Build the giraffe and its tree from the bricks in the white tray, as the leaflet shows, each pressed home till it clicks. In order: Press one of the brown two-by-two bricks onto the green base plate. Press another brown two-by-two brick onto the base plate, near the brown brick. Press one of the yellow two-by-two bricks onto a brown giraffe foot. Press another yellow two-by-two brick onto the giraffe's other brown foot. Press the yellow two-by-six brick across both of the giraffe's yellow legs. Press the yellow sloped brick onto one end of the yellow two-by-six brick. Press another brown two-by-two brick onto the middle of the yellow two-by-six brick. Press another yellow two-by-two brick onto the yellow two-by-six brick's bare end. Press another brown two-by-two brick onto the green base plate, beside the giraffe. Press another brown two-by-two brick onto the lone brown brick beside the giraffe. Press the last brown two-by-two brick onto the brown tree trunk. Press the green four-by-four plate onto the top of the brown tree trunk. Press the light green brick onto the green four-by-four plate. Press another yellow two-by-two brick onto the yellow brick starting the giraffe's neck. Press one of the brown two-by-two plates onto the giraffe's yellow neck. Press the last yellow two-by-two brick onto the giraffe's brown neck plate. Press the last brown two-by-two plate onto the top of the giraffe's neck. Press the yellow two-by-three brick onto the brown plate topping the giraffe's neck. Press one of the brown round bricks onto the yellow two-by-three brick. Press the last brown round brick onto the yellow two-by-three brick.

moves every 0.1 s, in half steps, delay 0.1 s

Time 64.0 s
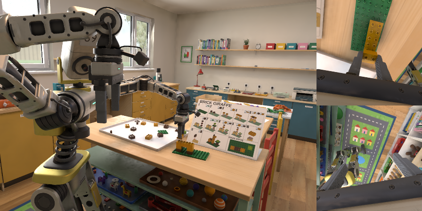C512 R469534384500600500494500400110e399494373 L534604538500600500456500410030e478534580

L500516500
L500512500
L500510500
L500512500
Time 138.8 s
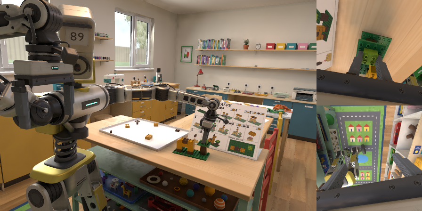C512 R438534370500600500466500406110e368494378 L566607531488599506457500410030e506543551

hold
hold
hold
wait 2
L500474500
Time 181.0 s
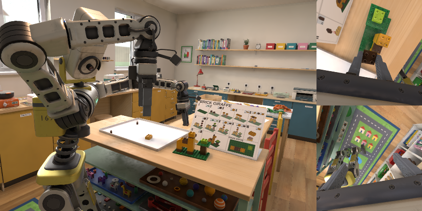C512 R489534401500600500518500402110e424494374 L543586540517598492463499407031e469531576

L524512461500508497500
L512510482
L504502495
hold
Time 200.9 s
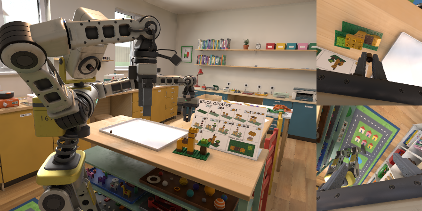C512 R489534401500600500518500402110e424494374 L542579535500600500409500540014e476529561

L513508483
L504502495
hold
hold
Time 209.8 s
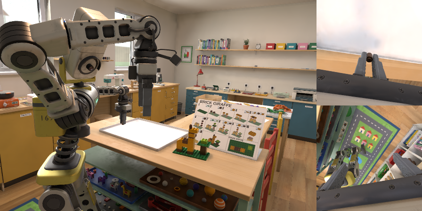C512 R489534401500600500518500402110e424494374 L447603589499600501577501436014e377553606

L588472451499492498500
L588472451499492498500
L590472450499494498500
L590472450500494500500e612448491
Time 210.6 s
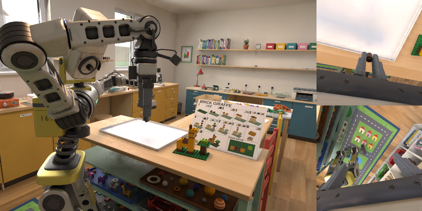C512 R489534401500600500518500402110e424494374 L486590567499600500583500444014e427533608

L590474450500494500500
L588474451500494497500
L588474451500494497500
L589474453499494498500e575482434
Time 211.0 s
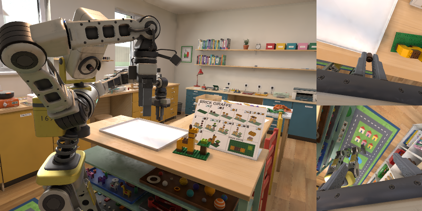C512 R489534401500600500518500402110e424494374 L506584556499600500585501448014e447527598

L589474453500494500500e571484427
L589476453502494499500e568488419
L588476451500496497500
L588478454499494498500
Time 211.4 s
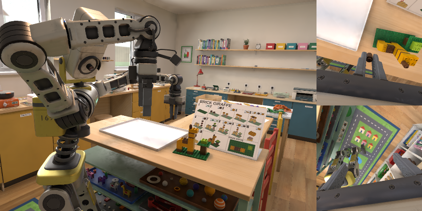C512 R489534401500600500518500402110e424494374 L526579545499600500588501452014e463524581

L581486459500494500500
L572498463502496499500
L552512473
L529524486502498499500
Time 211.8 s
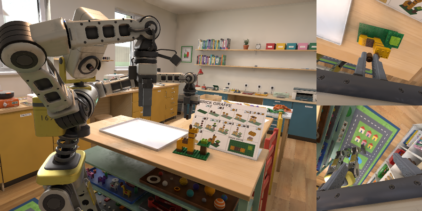C512 R489534401500600500518500402110e424494374 L543575535499600499590501456014e476526559

L513522498
hold
L501502502
hold
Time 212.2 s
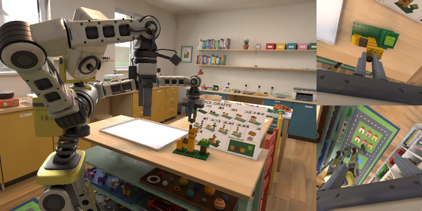C512 R489534401500600500518500402110e424494374 L547579533499600499590500456014e478530552

hold
L501502502
L503506505
L502514503
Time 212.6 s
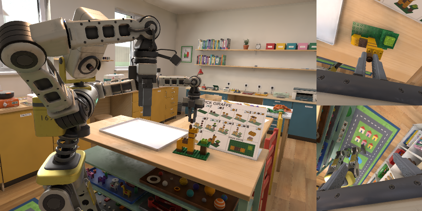C512 R489534401500600500518500402110e424494374 L548580534499600500590500456014e478530552

L501518502
L500520500
L500518500
L499514498
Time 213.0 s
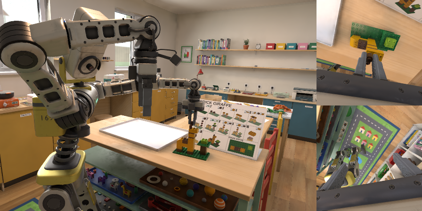C512 R489534401500600500518500402110e424494374 L548583534499600500590500456014e478532552

L499508498
L499504498
L500506500
L500508500
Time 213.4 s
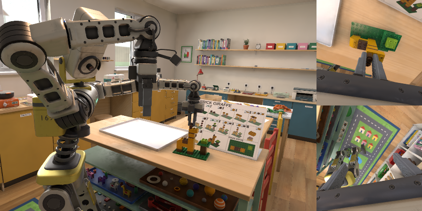C512 R489534401500600500518500402110e424494374 L548585534499600500590500456014e478532553

L500510500
L500512500
L500514500
hold
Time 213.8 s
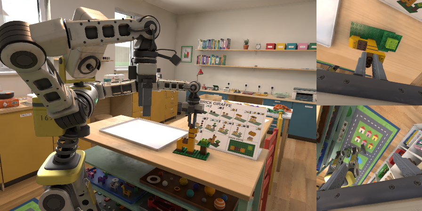C512 R489534401500600500518500402110e424494374 L548586534500600499590500457014e478533553

hold
L500508500
L500504500
L500502500
hold
hold
L500502500500502500514
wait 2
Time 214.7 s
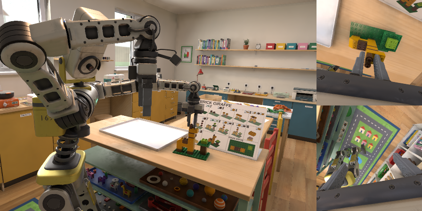C512 R489534401500600500518500402110e424494374 L548587534500600499590500456028e478533553

hold
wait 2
L500482500
L500462500500500500505
L492442499
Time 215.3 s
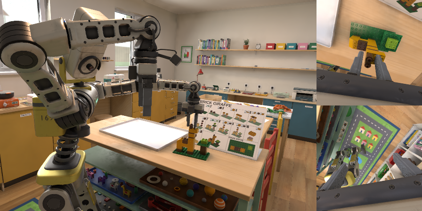C512 R489534401500600500518500402110e424494374 L548585534500600500590500456028e478532553

L482434498500500500517
L460444499
L439462497500500500510
L429478497
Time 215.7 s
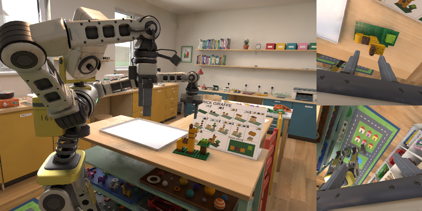C512 R489534401500600500518500402110e424494374 L543573533500600500590500456045e475525558

L432488497501498502504
L446496497
L463498497
L480500500
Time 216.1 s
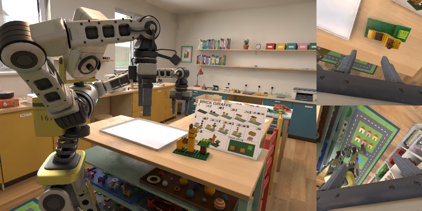C512 R489534401500600500518500402110e424494374 L529569533500600501590500456059e468520571

L493500500
hold
hold
hold
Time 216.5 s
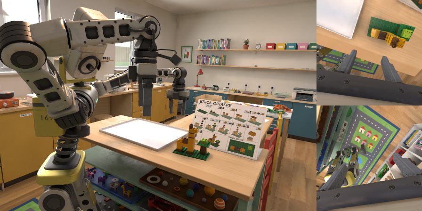C512 R489534401500600500518500402110e424494374 L527569532500600500590500456059e467520573

hold
hold
hold
hold
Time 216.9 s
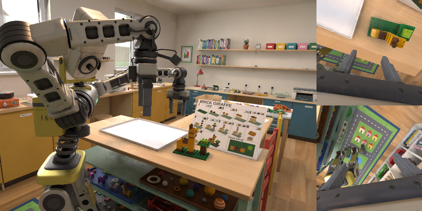C512 R489534401500600500518500402110e424494374 L527569532499600500590501456059e467520573

hold
hold
hold
hold
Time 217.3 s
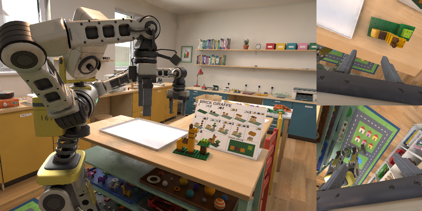C512 R489534401500600500518500402110e424494374 L527569532499600500590501456059e467520573

done
